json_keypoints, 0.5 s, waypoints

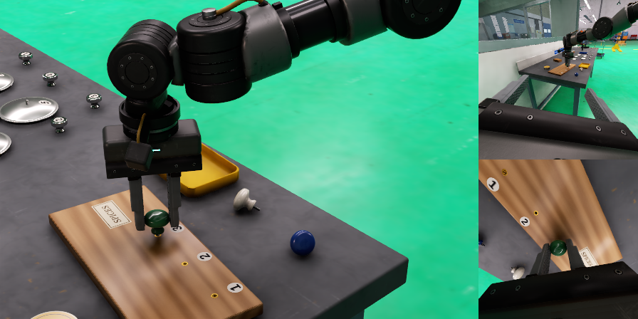R 647 -525 43, 0 0 -100, 86 -51 0, 31. L 442 82 206, 44 -89 -7, -87 -41 -26, 110. Camera 1110 163 586, -57 -66 -49, -75 66 0
{"right": {"points": [647.6, -525.1, 163.3, 625.6, -512.3, 43.3, 669.2, -538.1, 43.2]}, "left": {"points": [388.9, 189.1, 214.3, 385.3, 55.1, 188.7, 498.7, 108.6, 223.1]}}

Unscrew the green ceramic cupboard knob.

{"right": {"points": [647.3, -525.5, 163.2, 629.9, -540.2, 43.2, 664.8, -510.8, 43.2]}, "left": {"points": [388.8, 189.1, 214.3, 385.2, 55.1, 188.7, 498.6, 108.5, 223.1]}}
